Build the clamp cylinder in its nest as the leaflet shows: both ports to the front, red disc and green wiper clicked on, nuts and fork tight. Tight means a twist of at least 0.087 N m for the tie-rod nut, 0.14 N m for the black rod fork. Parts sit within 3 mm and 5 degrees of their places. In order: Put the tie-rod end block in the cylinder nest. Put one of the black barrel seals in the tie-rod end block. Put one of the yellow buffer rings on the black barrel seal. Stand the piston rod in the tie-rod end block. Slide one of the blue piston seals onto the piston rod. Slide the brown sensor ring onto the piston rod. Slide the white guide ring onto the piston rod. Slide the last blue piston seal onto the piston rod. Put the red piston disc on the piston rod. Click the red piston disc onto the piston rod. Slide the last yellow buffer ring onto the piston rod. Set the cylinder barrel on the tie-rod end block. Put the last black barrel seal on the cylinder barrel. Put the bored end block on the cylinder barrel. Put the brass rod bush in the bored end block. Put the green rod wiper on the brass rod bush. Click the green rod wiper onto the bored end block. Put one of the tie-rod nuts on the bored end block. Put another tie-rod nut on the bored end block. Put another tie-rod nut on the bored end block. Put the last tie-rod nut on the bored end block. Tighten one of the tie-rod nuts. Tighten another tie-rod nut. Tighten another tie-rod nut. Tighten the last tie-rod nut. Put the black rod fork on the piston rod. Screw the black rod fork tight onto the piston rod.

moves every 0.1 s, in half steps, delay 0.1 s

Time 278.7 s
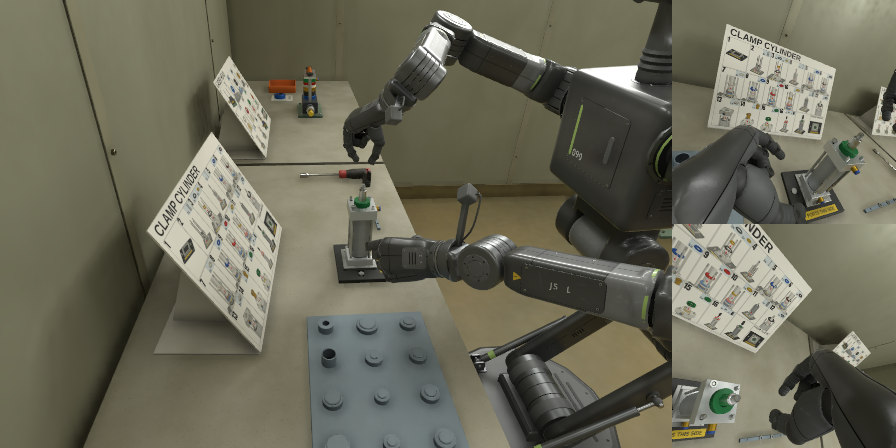C532 R513590466508597525406500533010t515529624i515564625m507544574r490540566l479539559e560537518 L524615418493553585600500508040t515491624i515415625m507456574r490459566l479461560e608571329

R523560562500460500500
R524568560500460500500
R525572563500460500500
R523572562498460499500e531534591
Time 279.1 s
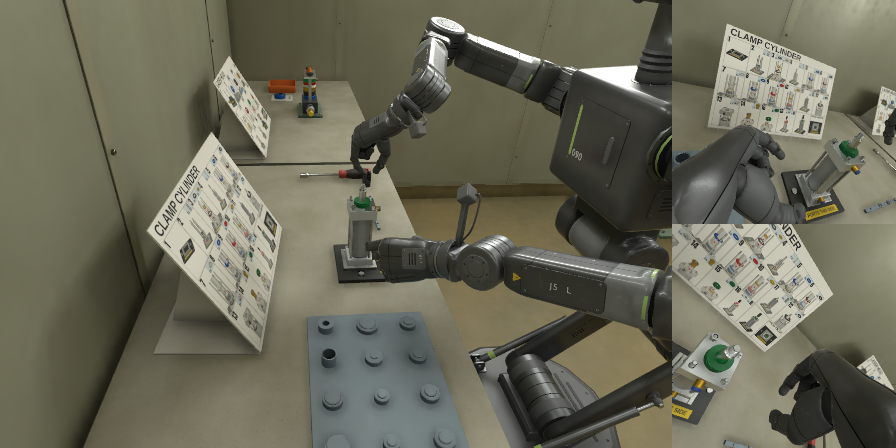C532 R517603478501596526400500505010t515529624i515565625m507544574r490540566l479539559e562542538 L524615418493553585600500508040t515491624i515415625m507456574r490459566l479461560e609571329

R523572562498460499500
R523574562501460498500
R523572562500460500500
R523572562500460500500
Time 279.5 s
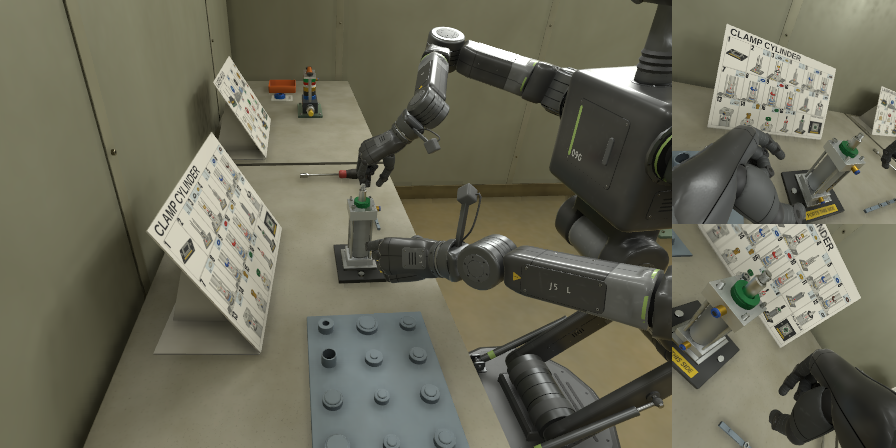C532 R521618491494596526403500477010t515529624i515565625m507544574r490540566l479539559e569550556 L524615418493553585600500508040t515491624i515415625m507456574r490459566l479461560e609571329

R523572562498460499500
R523574562498460499500e559534565
R520576554500466500500
R516580539500474500500
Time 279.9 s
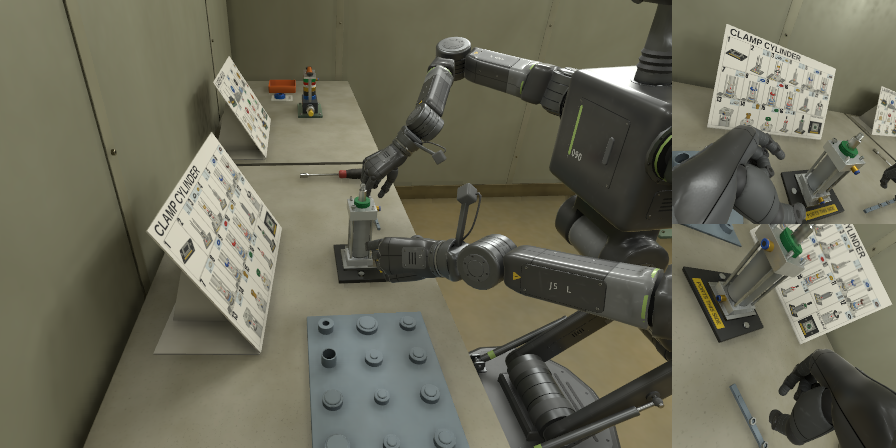C532 R525634503488597523413501451010t515529624i515565625m507544574r490540566l479539559e580559572 L524615418493553585600500508040t515491624i515415625m507456574r490459566l479461560e609571329

R510568522500484500500
R505534509
hold
hold
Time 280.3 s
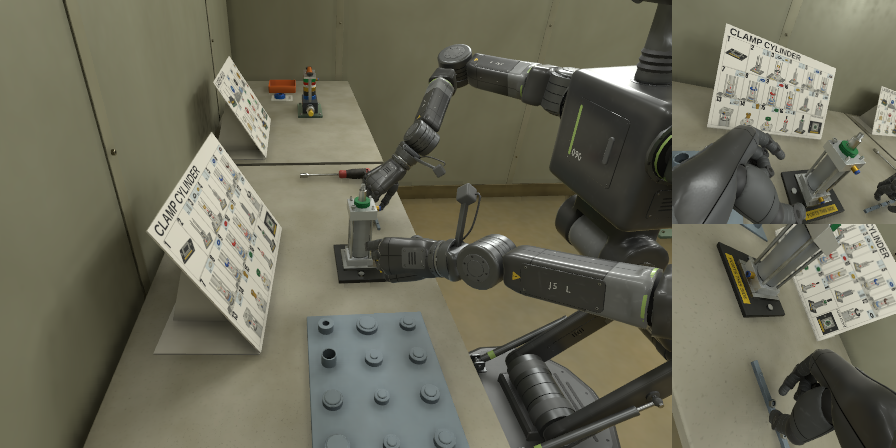C532 R526645507485597522418501442010t515529624i515565625m507544574r490540566l479539559e584564576 L524615418493553585600500508040t515491624i515415625m507456574r490459566l479461560e608571329

hold
hold
hold
R499496497
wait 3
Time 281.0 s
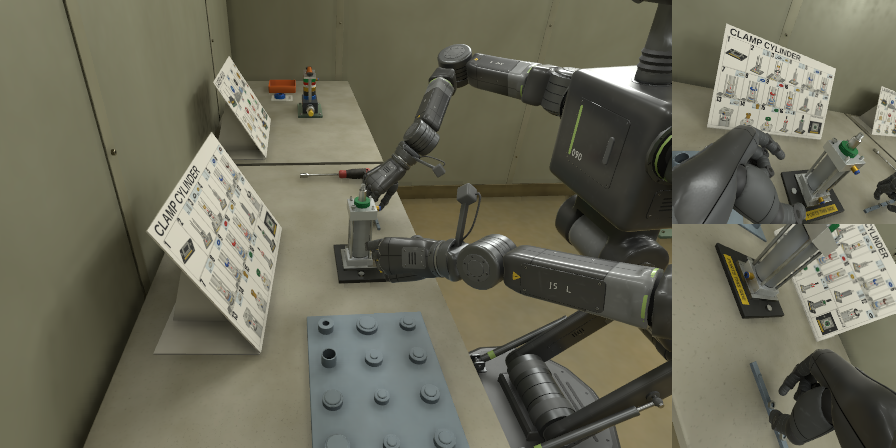C532 R526644507486597522418501443010t515529624i515565625m507544574r490540566l479539559e584564575 L524615418493553585600500508040t515491624i515415625m507456574r490459566l479461560e608571329

R504508502
R504518502
R504520502
R502514501497500501500
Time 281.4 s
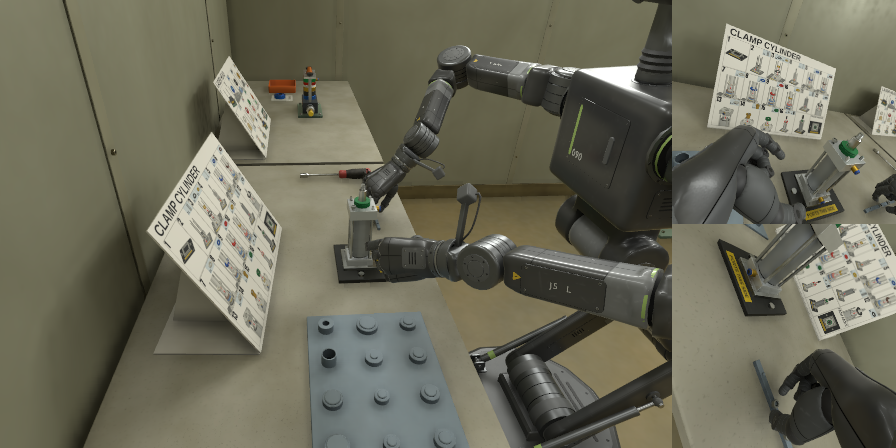C532 R526647507486597522418501443010t515529624i515565625m507544574r490540566l479539559e584565575 L524615418493553585600500508040t515491624i515415625m507456574r490459566l479461560e608571329

R502508501
R502502501
hold
Rt500502500i500498500
Rt500504500i500495500
hold
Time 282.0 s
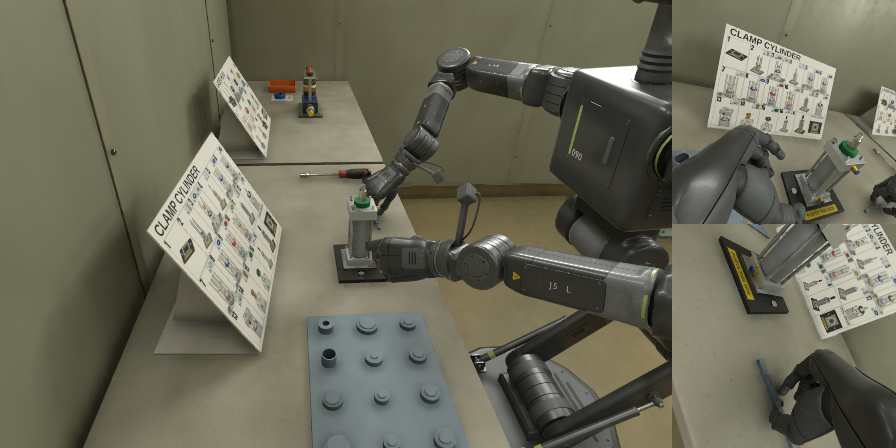C532 R526649507485597521418500443010t515529624i515564625m507544574r490540566l479539559e584567575 L524615418493553585600500508040t515491624i515415625m507456574r490459566l479461560e608571329

Rt500504500i500495500
Rt500503500i501495500
Rt500503500
Rt500503500i500499500
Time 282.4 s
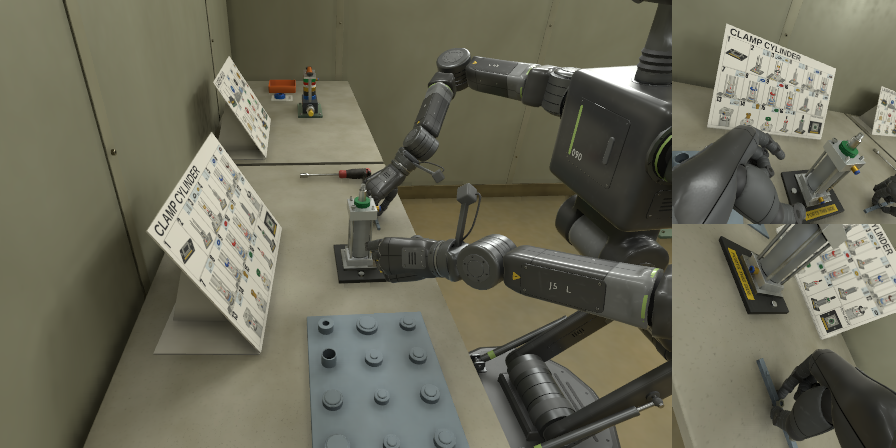C532 R526649507485597521418500443003t515534624i516559626m507544574r490540566l479539559e584567575 L524615418493553585600500508040t515491624i515415625m507456574r490459566l479461560e608571329

Rt500501500i500497499
Rt500505499i501493498m500499498r500500498l500500499
Rt500504499m500500497r500500497l500500498
Rl500500497
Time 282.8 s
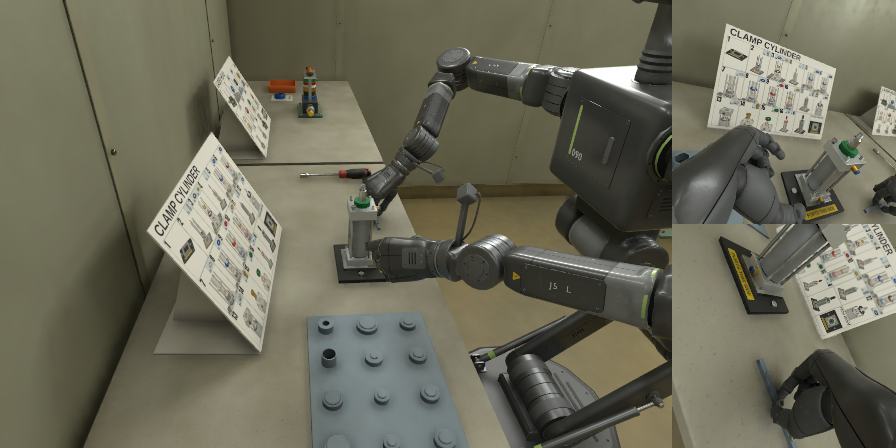C532 R526648507485597521418500443001t515535624i516558626m507544574r490540566l479539559e584567575 L524615418493553585600500508040t515491624i515415625m507456574r490459566l479461560e608571329

R502492501i501495499m500500497r500500497
R502484501m500500497l500501498
R502472501m500500497r500501498
R503466499e505480504
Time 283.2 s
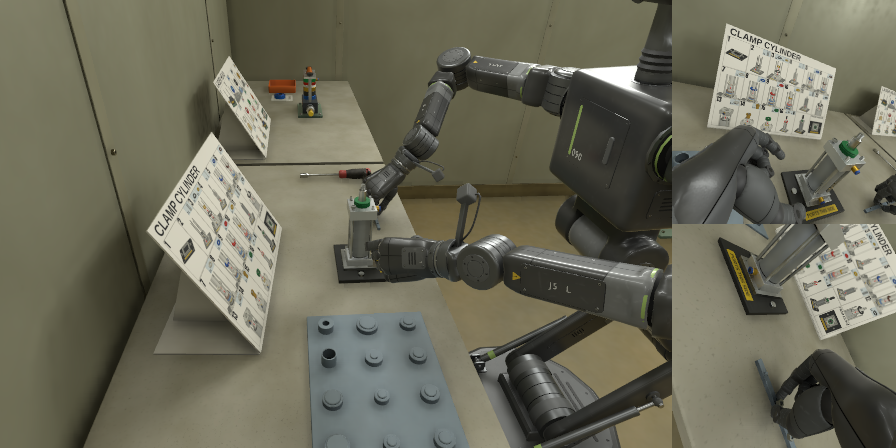C532 R526647507485597521418500443000t515535624i516556626m507544570r490540562l479539556e584566576 L524615418493553585600500508040t515491624i515415625m507456574r490459566l479461560e608571329

R503474499e502484501
Re500492500
R502498501
hold
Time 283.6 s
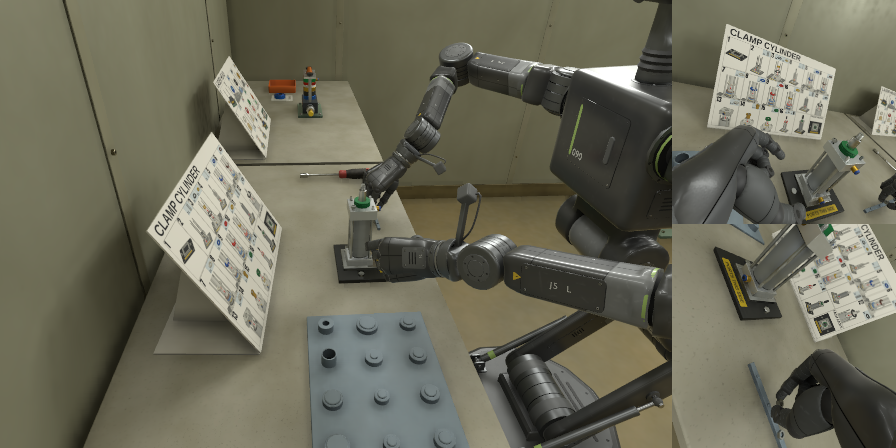C532 R527643507485597521418500443000t515535624i516556626m507544569r490541561l478540555e585564576 L524615418493553585600500508040t515491624i515415625m507456574r490459566l479461560e608571329

hold
R507472468500496500500
R514446436500492500500
R518430416502490501500
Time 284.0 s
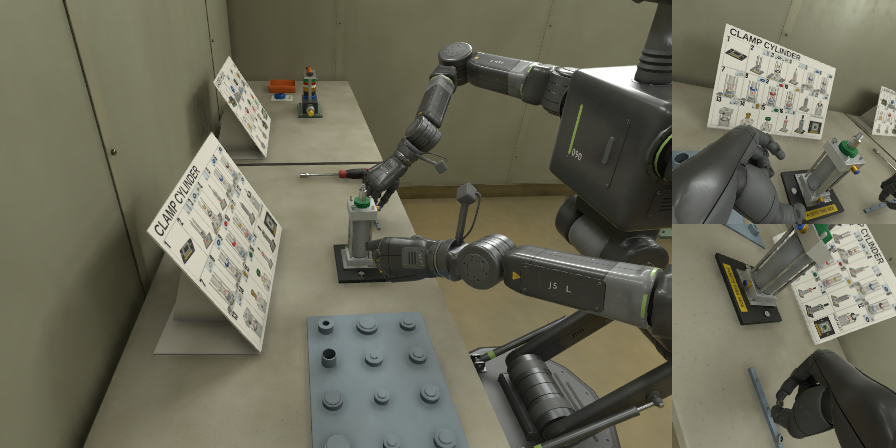C532 R527640503485597520419500441000t515535624i516556626m507544569r490541561l478540555e584563575 L524615418493553585600500508040t515491624i515415625m507456574r490459566l479461560e608571329

R518432416502490501500e458462456
R518432416500490500500e459458452
R517434418500490500500e460460450
R517434420500490500500t501504499e463458445
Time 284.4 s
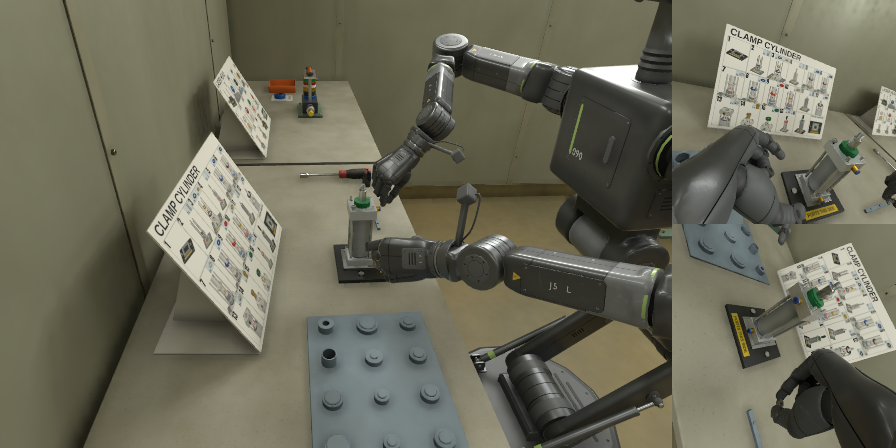C532 R531626486483597520424500436000t515535624i516556626m507544569r490541561l478540555e576556567 L524615418493553585600500508040t515491624i515415625m507456574r490459566l479461560e608571329

R515436419501490498500
R503428416500490500500
R496440418501490498500
R476442418500488500500
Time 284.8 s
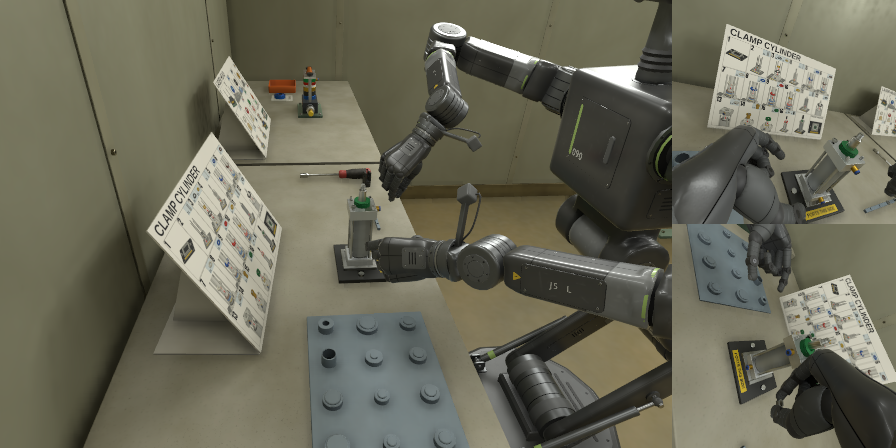C532 R532614469482597519428501430000t515535624i516556626m507544569r490541561l478540555e569548555 L524615418493553585600500508040t515491624i515415625m507456574r490459566l479461560e608571329

R458450421500488500500e473470430
R442458427497490501500
R437468434497490501500
R453496456
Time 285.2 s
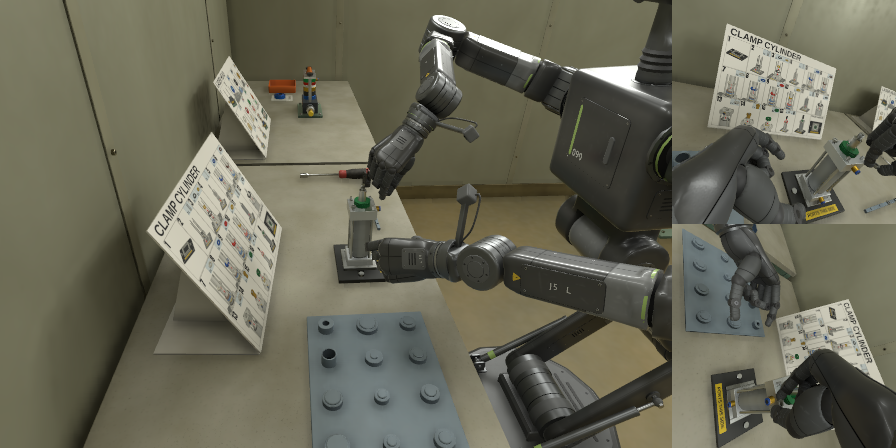C532 R523604453481597518434501425000t515535624i516556626m507544569r490541561l478540555e564542541 L524615418493553585600500508040t515491624i515415625m507456574r490459566l479461560e608571329

R476522479500496500500
R493524497t501505498i500495498m500500499r499500499l500500499
Rt501504499i500496499
R503500503499500502500
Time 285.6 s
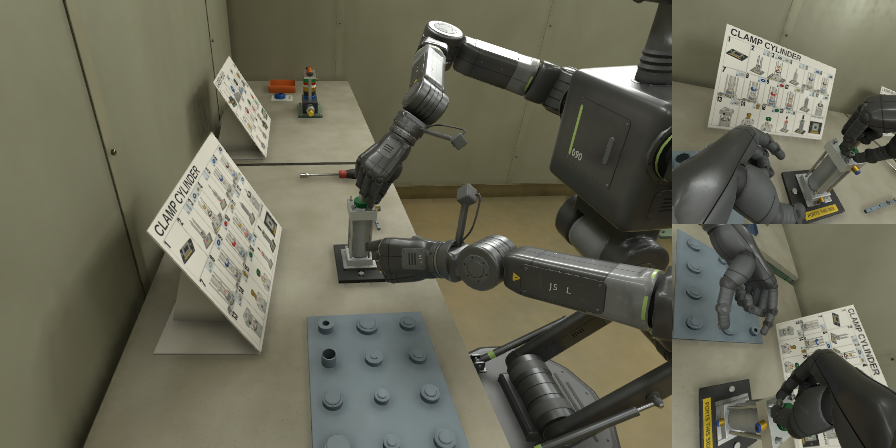C532 R518607448481597517436501423000t515535624i516556626m507544568r490541561l478540555e561544535 L524615418493553585600500508040t515491624i515415625m507456574r490459566l479461560e608571329

hold
hold
R503502503
R505504504497500501500
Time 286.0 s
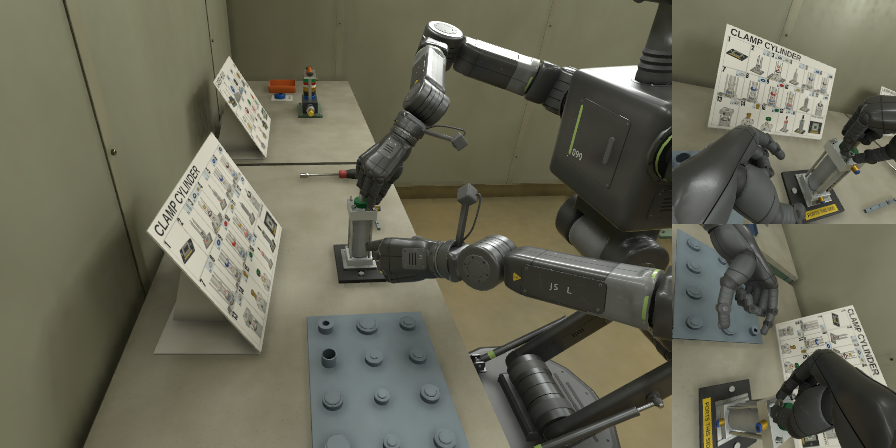C532 R518607448481597517436501423000t516535624i516556626m507544568r490541560l478540555e561545535 L524615418493553585600500508040t515491624i515415625m507456574r490459566l479461560e609571329

R503504503
R501504503
R501504503
hold
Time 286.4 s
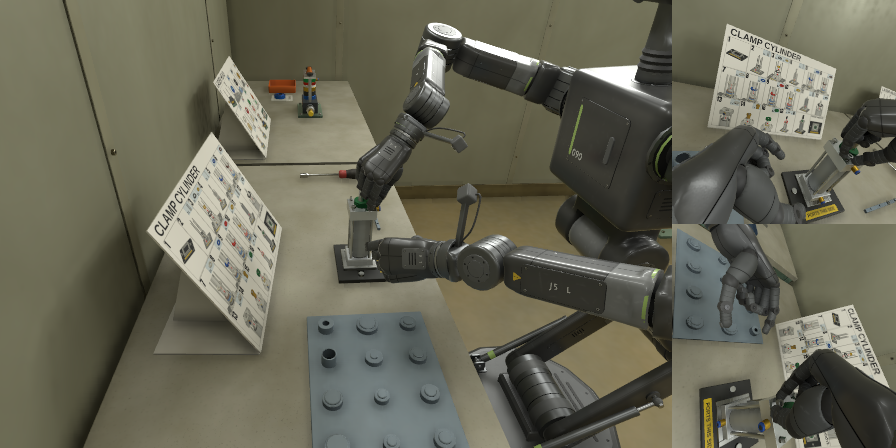C532 R518609449480597516436500423000t516535624i516556626m507544568r490541560l478540555e561546536 L524615418493553585600500508040t515491624i515415625m507456574r490459566l479461560e609571329

R503500503
hold
hold
R502500501
